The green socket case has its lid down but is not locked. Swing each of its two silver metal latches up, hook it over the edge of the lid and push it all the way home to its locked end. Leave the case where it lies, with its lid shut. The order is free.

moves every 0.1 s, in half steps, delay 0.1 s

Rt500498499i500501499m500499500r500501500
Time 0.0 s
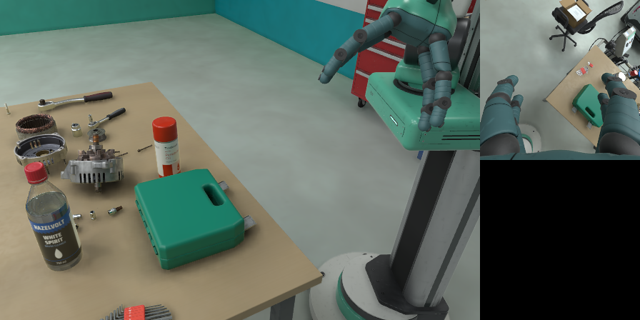C533 R544550368455573449411468532126t518426647i518574647m482574647r482426647e603464457

Rt500485492i500514493m500498499r500502499
Rt500477486i500518490
Rt500479486i500518490m500497500r500503500
Ri500517488m500496500r500504500
Ri500512491
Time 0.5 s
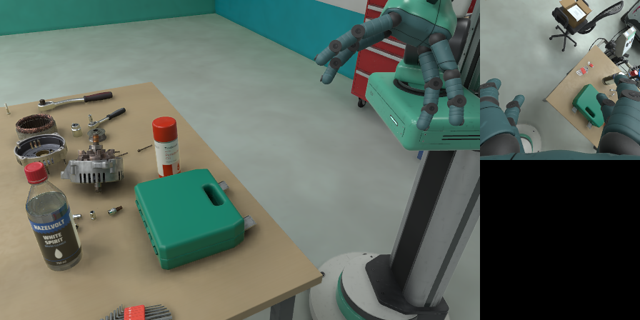C533 R544550368455573449411468532126t518403632i518593636m482570646r482430646e603464457

Ri500509493
Ri500505496
Ri500504497
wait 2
R491512513499504496500
R482524527498508492500
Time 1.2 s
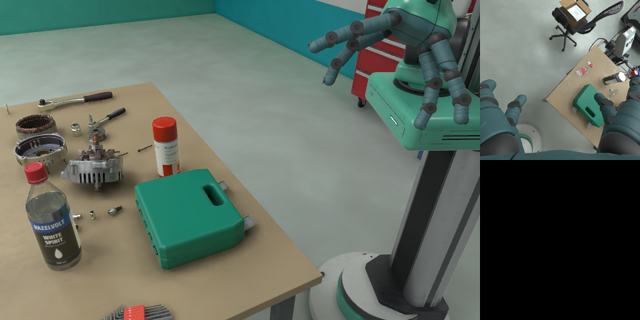C533 R544550368455573449411468533126t518402631i518604628m482567646r482433646e602464457

R470540543495512487500
R463552555492518484500
R458558560492520484500
R460558560492522484500
R460558560492524486500
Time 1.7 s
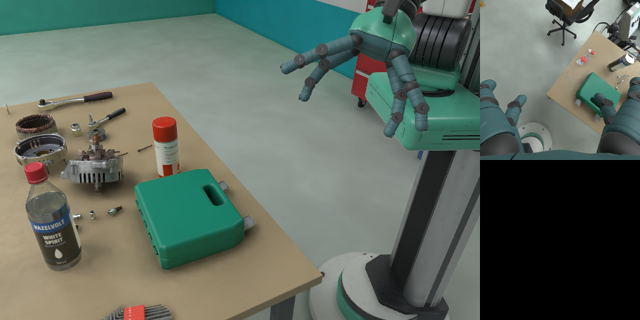C533 R535562381458576450413482546126t518402631i518604628m482567646r482433646e597465456

R455562565492526486500
R452568570493530487500
R452570568491530490500
R453570566491530490500
R453572566494530491500
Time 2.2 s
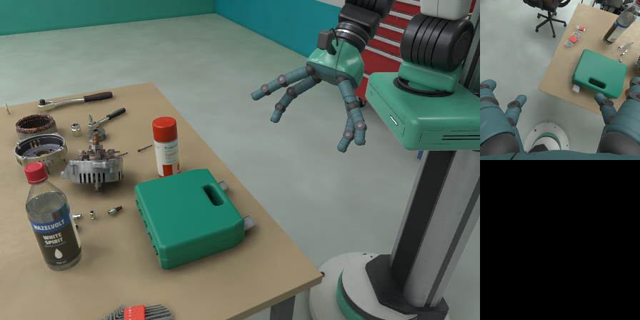C533 R522581400455577455428498569126t518402631i518604628m482567646r482433646e583469451

R454576563496530493500
R455578559497528495500
R456582555497528497500
R459586550500526498500
R461586541502522501500
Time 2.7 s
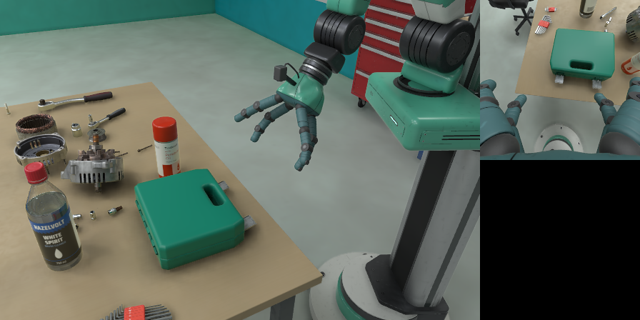C533 R512600414449578464446504584126t518402631i518604628m482567646r482433646e560480446

R467580531505518503500
R474566521505514503500
R483554513503508503500
R489534505502504501500
R494520501
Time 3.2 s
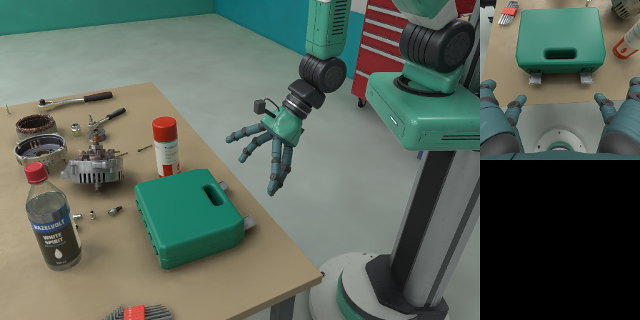C533 R504618421444578473457500590126t518402631i518604628m482567646r482433646e545494440

R498506499500502502500
R500502500
R500500500500500500500
hold
hold
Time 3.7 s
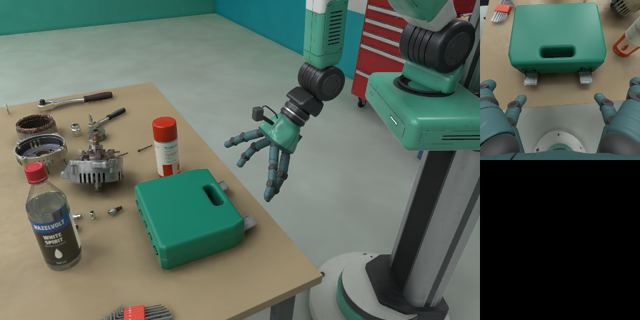C533 R504620421443578474458500591126t518402631i518604628m482567646r482433646e544495440

R498510499
R493524496499500502500
R487540491497500505500
R485550489496500507500
R485548489496500507500
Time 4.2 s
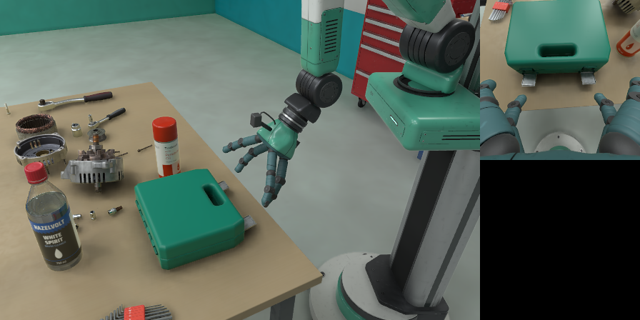C533 R502626420441576473458500591126t518402631i518604628m482567646r482433646e538504437

R488538493
R488522493499498504500
R483510492
R486498493500500500500
R491486496
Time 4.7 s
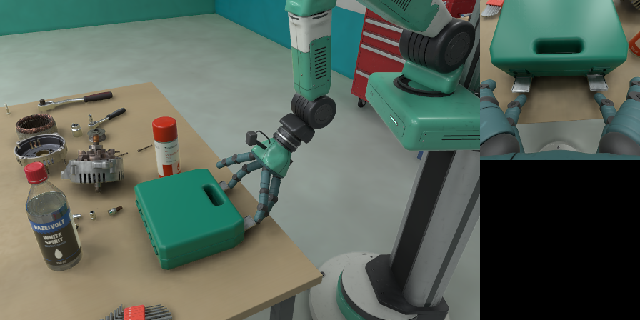C533 R498633418439574471457500590126t518402631i518604628m482567646r482433646e534511435

R493476496
R491474496
R486474493
R483480492
R483486492
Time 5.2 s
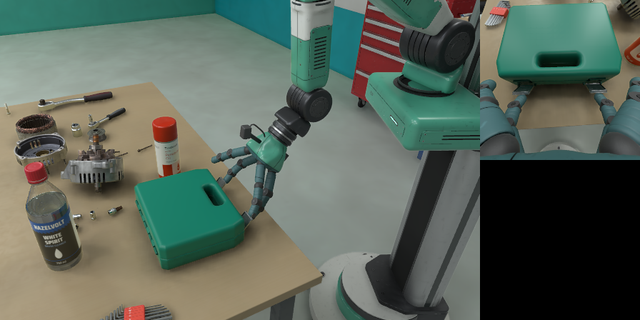C533 R495627416439574471457500591126t518402631i518604628m482567646r482433646e537505436

R486494493
R491498496
R491500496
R493500498
hold
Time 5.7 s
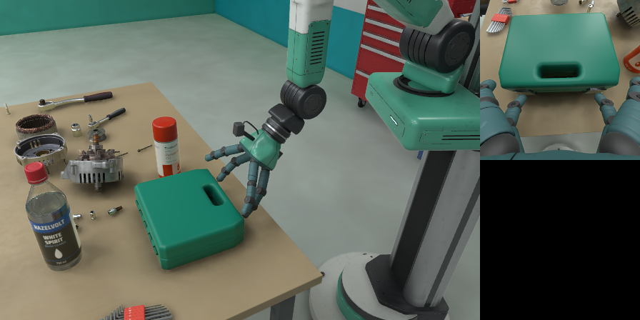C533 R492626415439574471457500590126t518402631i518604628m482567646r482433646e538504437

hold
R516488506
R530470513501500498500r500500501
R542442520503500495500
R545426521503500495500
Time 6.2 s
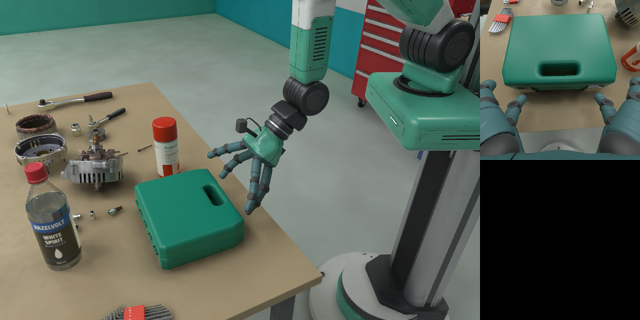C533 R497619417440575472457500590126t518402631i518604628m482567646r482432647e543497439

R542420518503500495500
R533424514503500495500
R521442509501500496500r500500499
R512462507501500496500
R505482503
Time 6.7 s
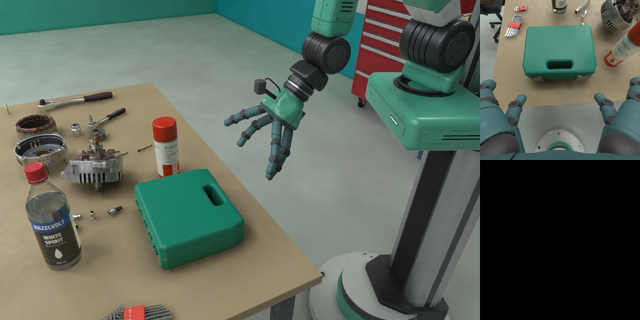C533 R505603421443577473457500590126t518402631i518604628m482567646r482433647e559481446

hold
hold
hold
hold
hold
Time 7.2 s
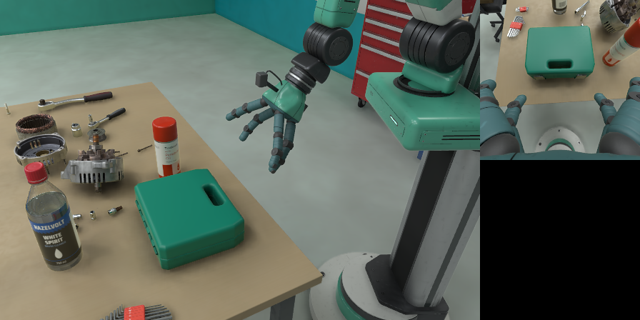C533 R505602421443578473457500590126t518402631i518604628m482567646r482432646e560480447

hold
hold
hold
hold
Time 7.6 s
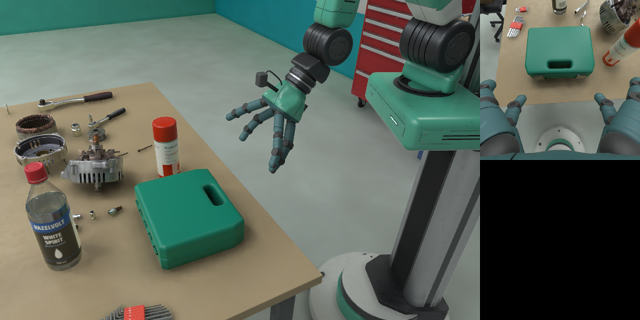C533 R505602421443578473457500590126t518402631i518604628m482567646r482432646e560480447

hold
hold
hold
hold
hold
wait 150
done
